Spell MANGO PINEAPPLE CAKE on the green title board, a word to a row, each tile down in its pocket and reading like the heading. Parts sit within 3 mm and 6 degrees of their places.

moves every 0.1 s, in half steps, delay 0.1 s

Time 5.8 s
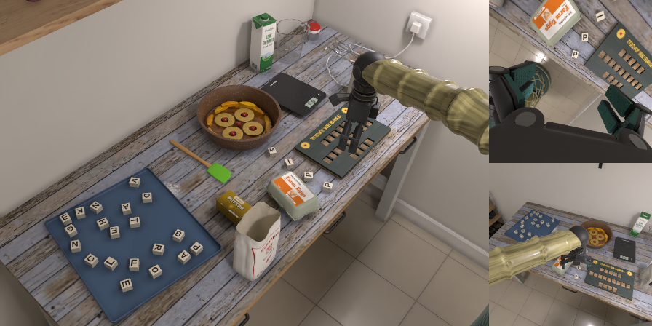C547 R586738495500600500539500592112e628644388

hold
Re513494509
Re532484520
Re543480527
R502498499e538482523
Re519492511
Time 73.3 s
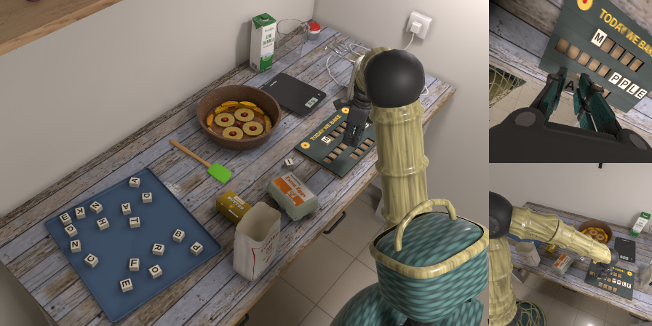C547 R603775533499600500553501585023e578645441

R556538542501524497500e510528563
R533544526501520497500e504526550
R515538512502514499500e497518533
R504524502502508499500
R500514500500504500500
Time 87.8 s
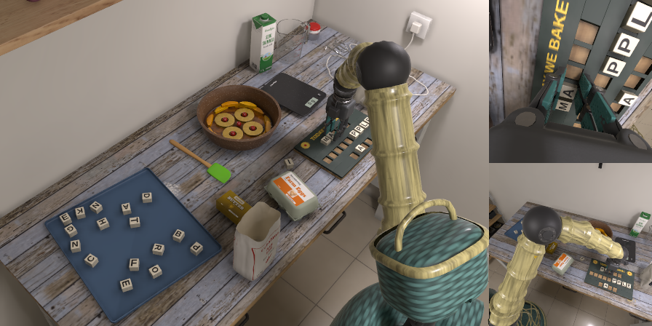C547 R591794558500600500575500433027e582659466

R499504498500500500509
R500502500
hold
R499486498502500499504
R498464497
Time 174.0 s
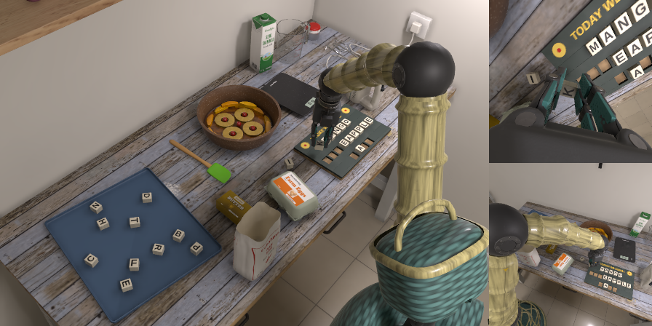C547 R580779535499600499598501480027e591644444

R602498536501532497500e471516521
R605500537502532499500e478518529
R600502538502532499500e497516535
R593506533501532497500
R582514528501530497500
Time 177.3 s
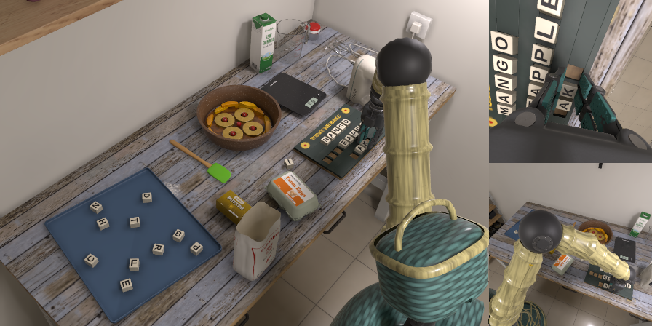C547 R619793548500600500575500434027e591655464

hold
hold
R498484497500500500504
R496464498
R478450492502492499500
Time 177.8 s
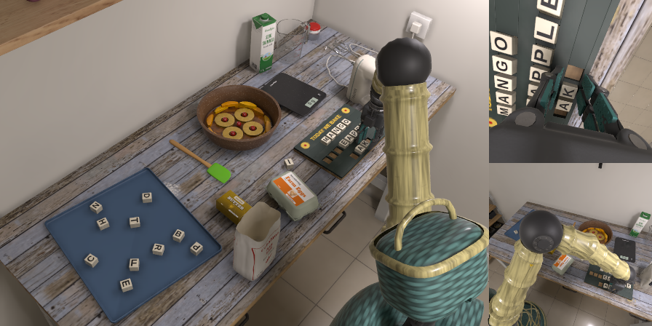C547 R619792548500600500575500434040e591653462

R449448480502476499500
R422458472500464500500
R408474469498460501500
R404488469498462501500
R403496468500462500500
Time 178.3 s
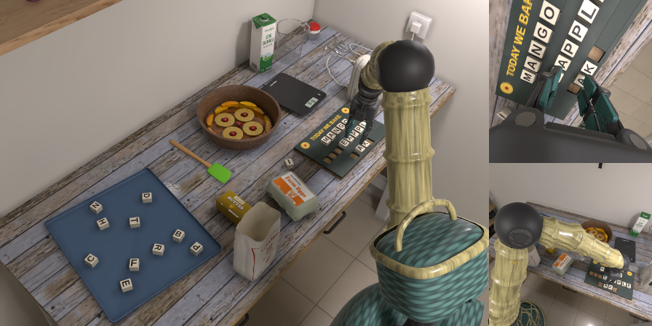C547 R601782543500600500590500456040e586647450

R401498464500460500500
R399498465500460500500
R401500469498462501500
R401500469499462503500
R402498466499462503500
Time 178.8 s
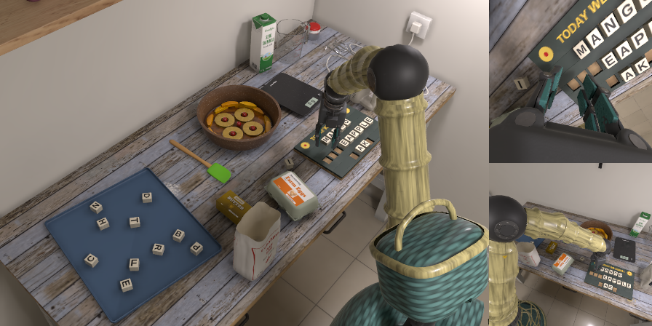C547 R574782534501600500600499491040e580645442

R402498466501462502500
R400498467500460500500
R400500467498460501500
R403500468499462503500
R405498466499462503500
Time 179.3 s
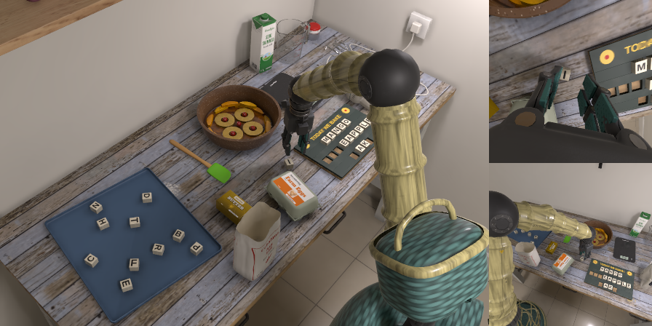C547 R547781525501600500596499528040e574645438

R402498466501462502500
R400500467501462502500
R401500469498462501500
R403500468498462501500
R403500468499462503500e471512500
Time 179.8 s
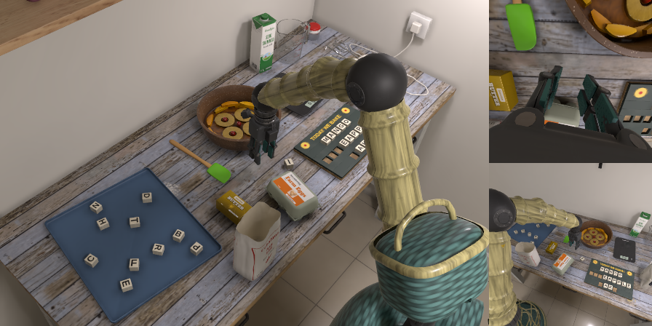C547 R520781516501600500580499561040e567647437

R402498466501460502500e468514499
R402498466500462500500
R401500469498462501500
R401500469499462503500
R403500468499462503500
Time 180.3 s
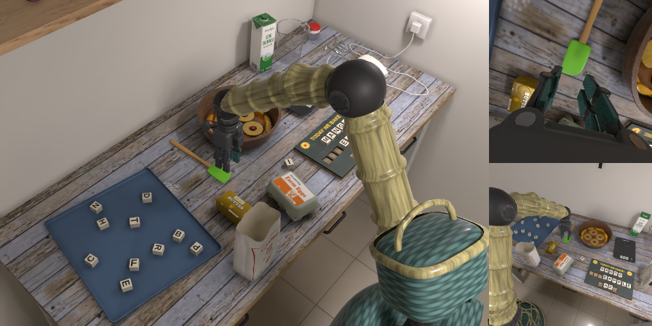C547 R493781507501600500552500585040e558652438

R402498466501460502500
R402500466500460500500
R403500468498462501500
R403500468499462503500
R404500469499462503500
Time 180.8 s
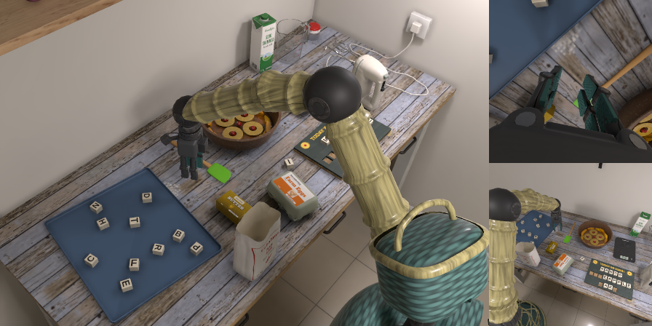C547 R466781498501600500518500598040e547659440

R401500469501462502500
R401500469501462502500
R402500466498462501500
R403500468498462501500
R403500468501462502500
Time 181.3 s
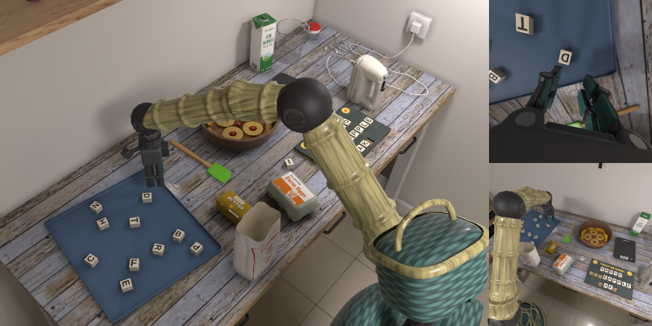C547 R439781490501600500481500598040e533670443

R403500468501462502500
R402500466499460503500
R404502469499460503500
R409506470501462502500
R424512475501462502500
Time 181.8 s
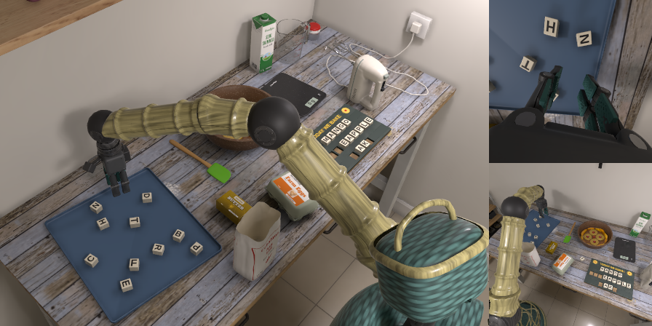C547 R412781481500600500446500584040e518686443

R448522481499462503500
R470524491499462503500
R489520498501462502500
R498512497500470500500
R501506497
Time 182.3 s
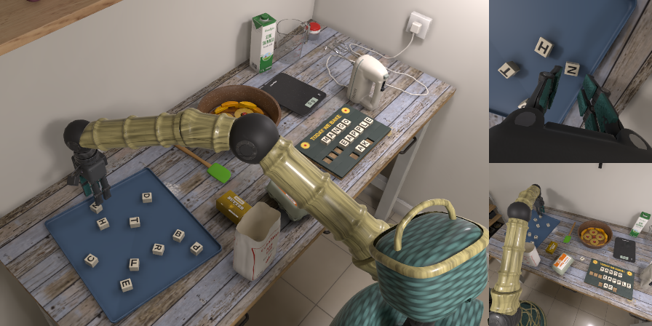C547 R402787478500600500420500560040e513695446

hold
R501502502
hold
hold
hold
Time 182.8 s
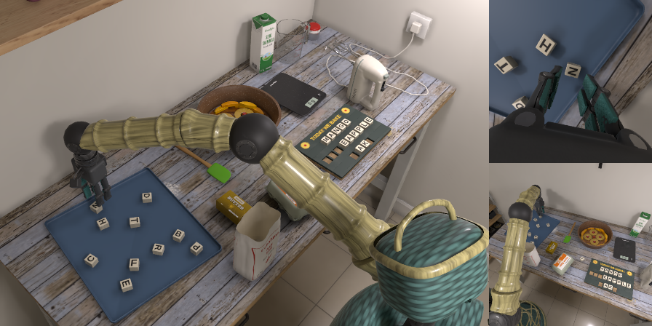C547 R402787478500600500418500558040e513695446

R502510499500498500500
R502522499
R500528500
R500526500
R500520500
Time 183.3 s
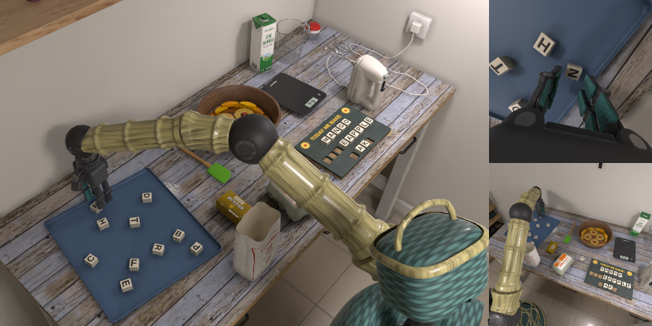C547 R402792478500600500418500557040e512697447

R500516500
R500510500
hold
R500500500
R499500498501500502460
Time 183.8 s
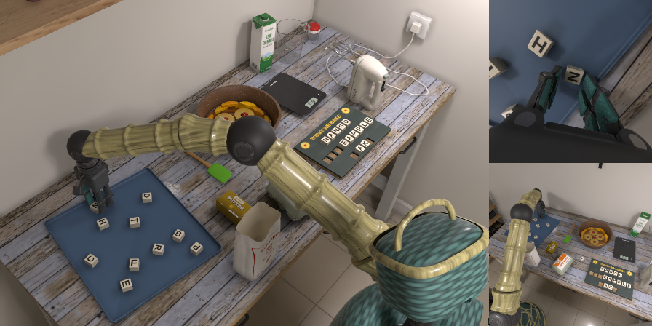C547 R402795478500600500418500557040e511698447

hold
hold
hold
hold
hold
R502476499
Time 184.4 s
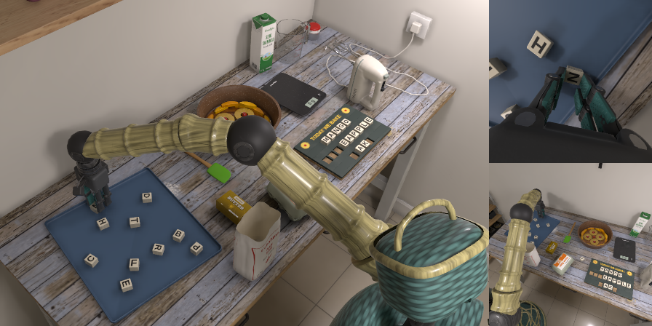C547 R402795478500600500418500557027e512697447

R506452501500502500500
R523434506500516500500
R545436514499530498500
R565450520499538498500
R577468524499540498500e552434492
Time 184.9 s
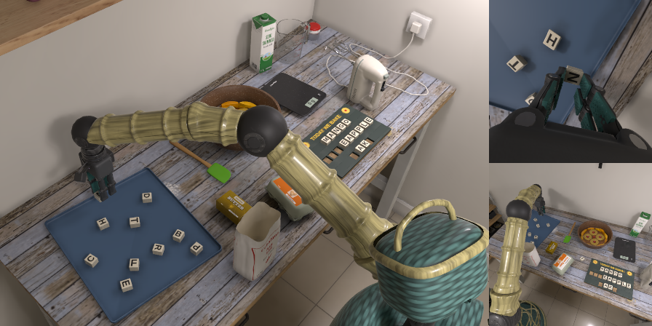C547 R411781480500600500430500572027e520685446

R583482525499538498500
R584488527499538498500
R585494528500540500500
R587496527502540499500
R588498526501538497500
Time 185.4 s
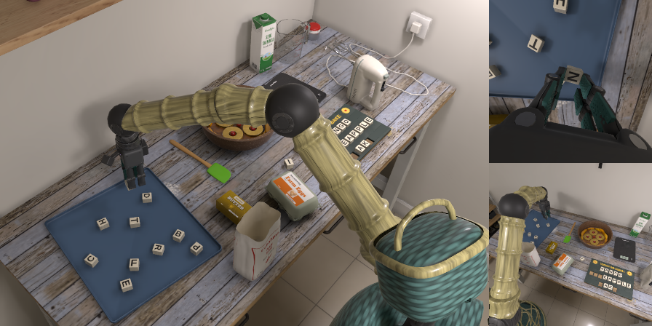C547 R434778488499600500462499592027e535670444

R587498527499538498500
R585500528499538498500
R587500527499538498500
R586498526501540497500
R586498526502538499500
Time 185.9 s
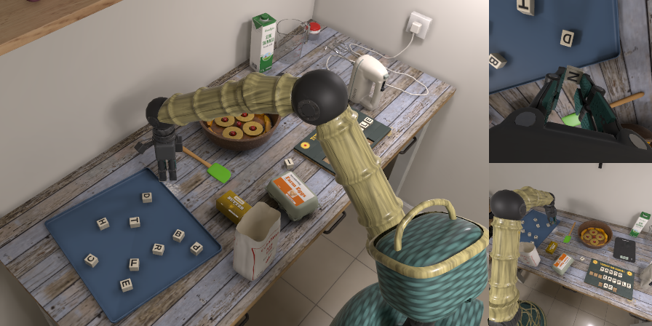C547 R458778495499600500498500600027e547659442

R586498526499538498500
R587498527499538498500
R585500528501538497500
R584500527502540499500
R586498526500538500500e526480481
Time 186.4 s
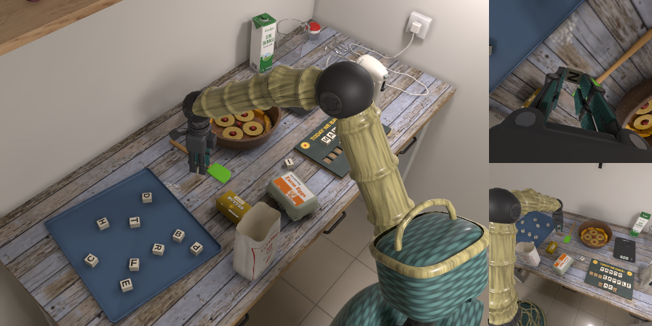C547 R482778503500600500534500594027e557652439

R587498527499538498500e525482484
R587500527501538497500
R584500527501538497500
R584498527500538500500
R587498527500538500500
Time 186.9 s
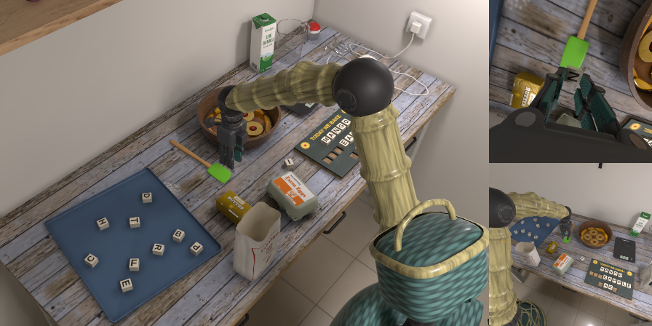C547 R505778510499600500565501576027e565647435

R588500526501540497500
R584500527501540497500
R584500527501538497500
R587500527500538500500
R587498527500538500500
